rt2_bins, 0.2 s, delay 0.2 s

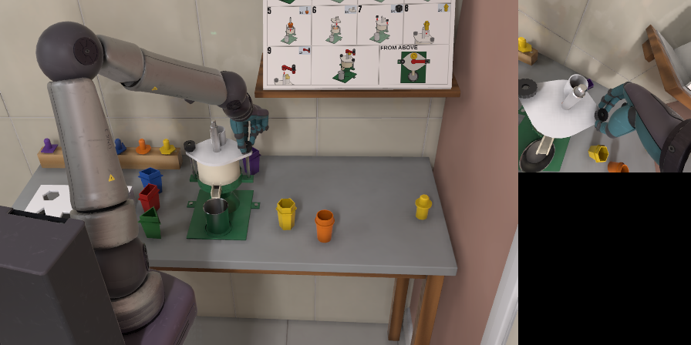R 555 -71 200, -1 -1 -100, 100 0 -1, 24, tips 15 26 125, 24 66 125, 6 64 125, -10 40 66, -22 39 59. Base. Camera -479 -457 952, 75 26 -61, 29 -96 -5

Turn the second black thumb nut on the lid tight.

0 128 128 127 128 128 94 195 128 128 128 128 126 128 128 128 128 128 128 128 128 128 128 128 128 128
